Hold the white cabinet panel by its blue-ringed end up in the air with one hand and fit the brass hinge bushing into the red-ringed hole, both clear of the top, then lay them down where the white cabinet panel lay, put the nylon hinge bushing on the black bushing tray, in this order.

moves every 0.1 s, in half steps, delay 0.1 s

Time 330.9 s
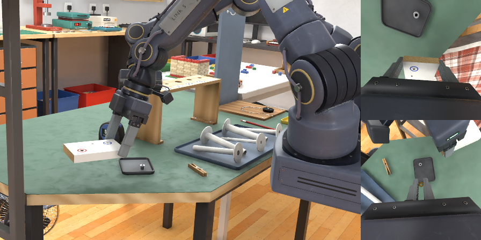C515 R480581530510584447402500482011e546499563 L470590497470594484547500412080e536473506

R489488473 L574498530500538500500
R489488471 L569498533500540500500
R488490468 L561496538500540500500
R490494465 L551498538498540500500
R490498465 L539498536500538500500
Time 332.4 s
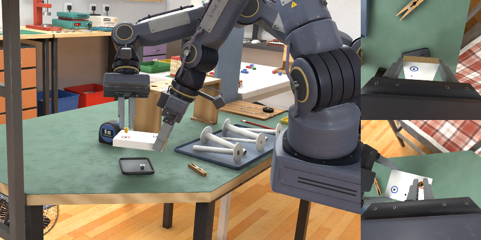C515 R473581509510584447402500482011e542507551 L494590511467594505486500401080e546464499

hold
hold
hold
R502502500
R500506500
R500506500
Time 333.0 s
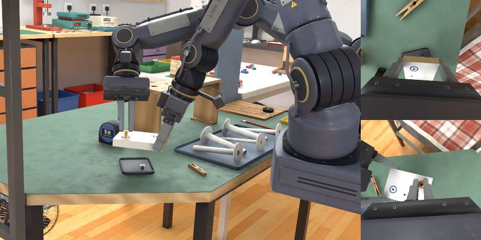C515 R473583509510584447402500482011e541508551 L494590511467594504486500401080e546464499

R502504502
hold
R502502500
R502502500 L502496500500500502500
R502504500
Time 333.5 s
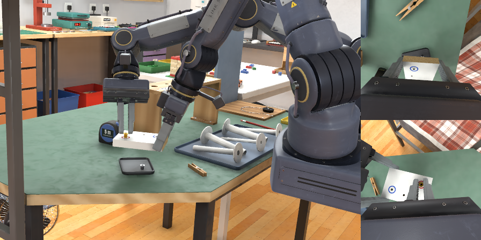C515 R473584509510584447402500482011e541509551 L494590511467594505486500401080e546464499

R502504502
hold
R502500500
R502500500 L502498500
hold
hold
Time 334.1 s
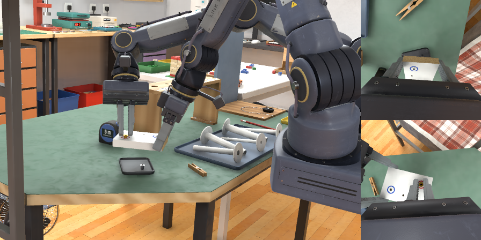C515 R473585509510584447402500482011e541510551 L494590511466594505486500401080e546464499

R502500500498500498500
hold
R502500502
R502500500500500500510
R502500500500500498505
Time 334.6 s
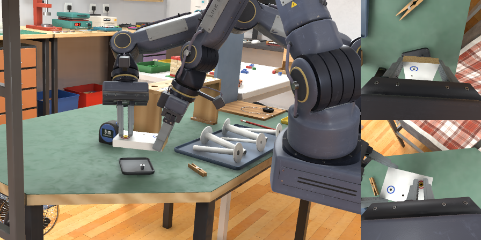C515 R473585509511583446402501482011e540511551 L494590511466594505486500401080e546464499

hold
hold
hold
hold
R502498500500500502500
R504496497
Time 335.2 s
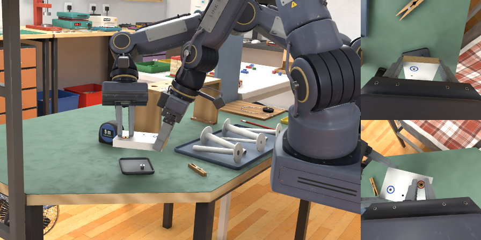C515 R473586509511583446402502482016e540512551 L494590511466594505486500401080e546464499

R503492495501500504500
hold
R504496499
hold
R502498500500500500492
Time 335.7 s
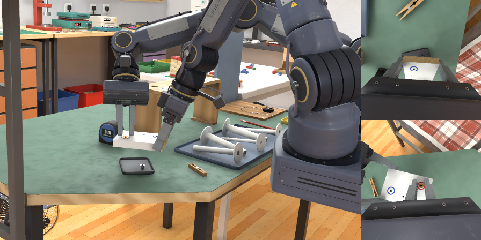C515 R473585508510584446402500482016e541510551 L494590511466594505486500401080e546464499

R502498500
hold
hold
hold
hold
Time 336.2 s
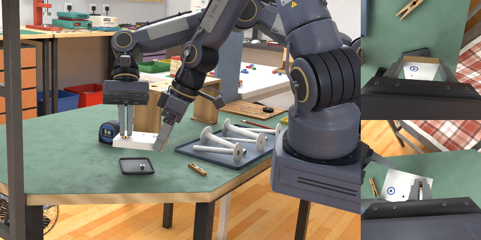C515 R473585508510584446402500482006e541510550 L494590511466594505486500401080e546464499

R502500502
R502502502
R502504500
R502504500
hold
hold
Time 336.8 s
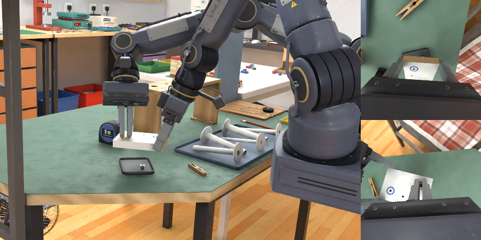C515 R473586508510584446402500482006e541510551 L494590511467594505486500401080e546464499

hold
R504488499
R502478502502500500540 L500496500500498502500
R501474516500500500540 L498498498500490502500
R502478536500500500540 L493498495500480500500
R506472568500500500540 L483498493500470500500
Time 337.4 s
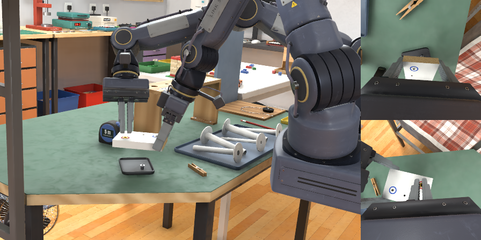C515 R473583509510584447402500481006e541509551 L493590511466594504488500401080e546464500

R509464590500500500540 L474498490500464500500
R515462599500500500535 L465498488498460502500
R521468590 L461498486498460502500
R528474580 L457498487500460502500
R529478576 L453498486500460502500
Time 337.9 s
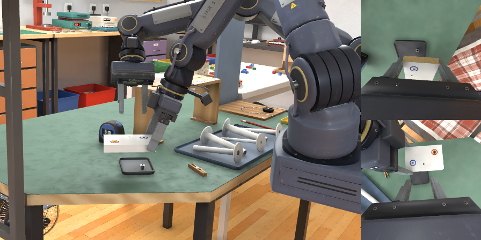C515 R476575530510584446402500482050e545502562 L486590509466594493520499402080e547468507

R528484570 L449500486500460502500
R525488563500500500500 L447502489500460502500
R518492548 L443502489500460502500
R511496529 L444504491500462502500
L444506491500462502500
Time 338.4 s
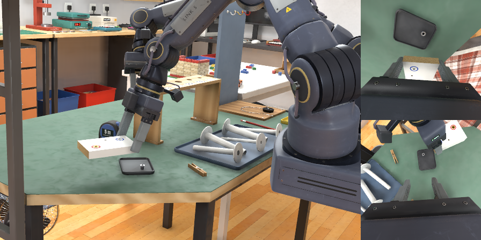C515 R482571547510584446402500482050e550495572 L473591506471594481553500415080e541476514

R503498504 L444508491500460502500
L442510494498458500500
L442512496498460500500
L445514499500462502500
L445516501500462502500
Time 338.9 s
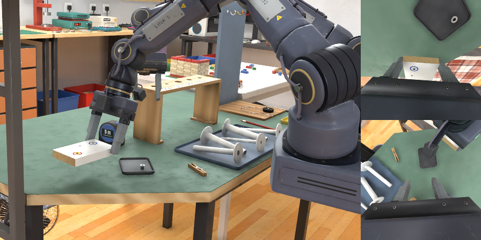C515 R482571548510584446402500482050e550495573 L457594504479594471580499440080e531489520

L448520503500462502500
L450524506500460502500
L453526508500460502500
L457528511500462502500
L467524510500466502500
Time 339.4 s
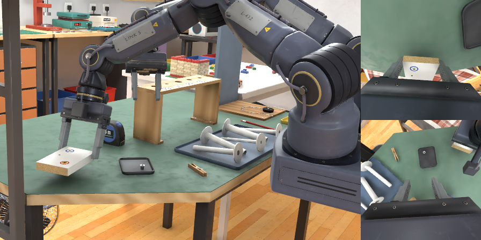C515 R482571548510584447402500482050e550495573 L444600505490594466596500471080e519506521

L479520508500474502500
L490516504500486502500
L498516500500494500500
L502512500
L502508500
